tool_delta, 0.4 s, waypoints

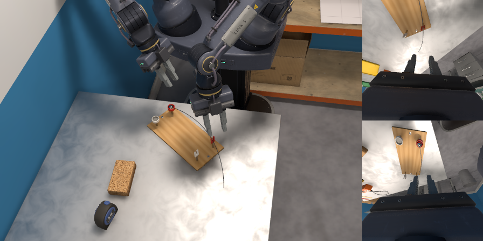R -119 892 840, 38 88 -27, 58 0 82, 22. L 11 920 665, 10 95 -30, 96 -1 26, 33. Camera 1879, -8 79 60, 100 10 0

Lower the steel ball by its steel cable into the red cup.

R500500500500500500500 L494501466500500500500
